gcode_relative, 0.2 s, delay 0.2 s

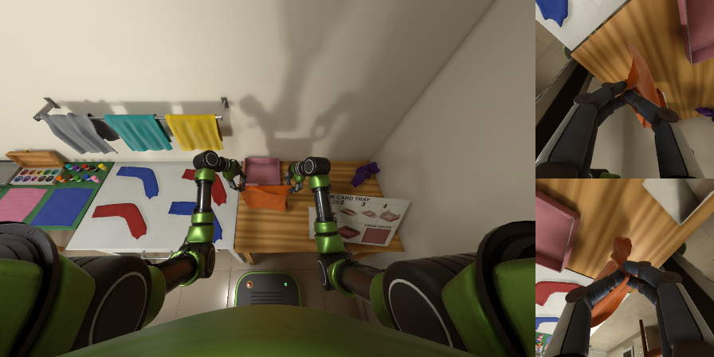R 527 -112 272, -8 11 -99, -81 -59 0, 0, tips 0 -6 142, 12 6 144, -12 6 145. L 528 125 274, -23 -30 -93, 79 -62 0, 0, tips 0 6 146, 12 -5 148, -12 -5 147. Base. Head 0 57. Camera 103 0 1020, 54 0 -84, 0 -100 0

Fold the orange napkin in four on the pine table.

T1 G91 G1 X16.3 Y-0.7 Z1.1
T2 G91 G1 X16.1 Y0.5 Z1.3 A0.0 B0.0 C0.0 S0.5
